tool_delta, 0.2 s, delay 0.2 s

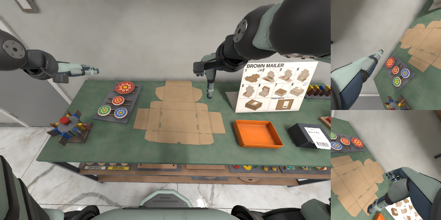R 118 257 301, 0 100 0, -11 0 99, 81, tips 13 -10 103, 18 89 104, 3 90 105, -11 90 102. L -267 290 314, 0 100 -1, -16 -1 -99, 25, tips 47 -87 63, 22 -121 81, 3 -129 85, -15 -123 81. Base. Head 0 52. Camera 1469, 0 79 61, 100 0 0

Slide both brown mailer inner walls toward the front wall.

R453522581499500491500 L544466587500500514499t500500500i500501501m500500501r500500500 B500500500 E500499
